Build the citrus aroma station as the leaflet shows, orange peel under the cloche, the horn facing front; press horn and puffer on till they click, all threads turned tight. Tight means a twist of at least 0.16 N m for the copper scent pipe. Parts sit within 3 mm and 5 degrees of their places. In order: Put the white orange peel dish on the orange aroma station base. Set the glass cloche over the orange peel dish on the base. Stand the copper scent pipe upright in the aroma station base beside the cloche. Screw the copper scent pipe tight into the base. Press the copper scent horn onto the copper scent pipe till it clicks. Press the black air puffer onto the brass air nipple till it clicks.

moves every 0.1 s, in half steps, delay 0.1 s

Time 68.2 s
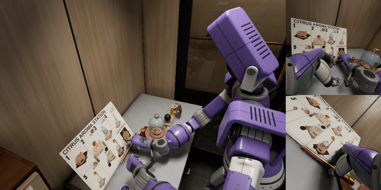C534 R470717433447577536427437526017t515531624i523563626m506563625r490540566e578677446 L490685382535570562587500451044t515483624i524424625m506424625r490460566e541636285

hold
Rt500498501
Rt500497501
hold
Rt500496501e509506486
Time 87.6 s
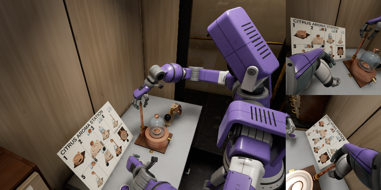C534 R489658457500600502405501468023t516528623i523567625m506567624r490540565e575631498 L490685382535570562587500451044t515483624i524424625m506424625r490460566e542636285

R497500500499390499500t499497501i500501500m500501501r500500501
R499498499497398500500
R500498497499434501500
hold
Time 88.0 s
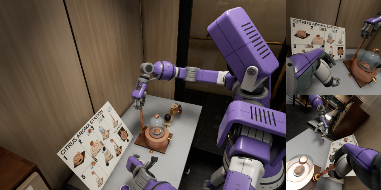C534 R489658457500600501446501416024t515527624i523567625m506567625r490540566e569629493 L490685382535570562587500451044t515483624i524424625m506424625r490460566e542636285

hold
R501502501500500500500
hold
hold
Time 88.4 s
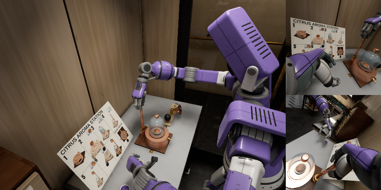C534 R489658457499600500456500410026t515526624i523567625m506567625r490540566e567628491 L490685382535570562587500451044t515483624i524424625m506424625r490460566e542636285

hold
hold
R500500503
hold
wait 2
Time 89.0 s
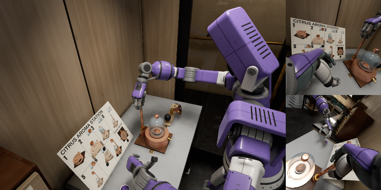C534 R489658457500600500456500410026t515526624i523567625m506567625r490540566e567628491 L490685382535570562587500451044t515483624i524424625m506424625r490460566e542636285

Rt500505500i500497500m500495500
hold
Ri500496500m500495500
Rt500504500i500496500m500495500
Rm500495500
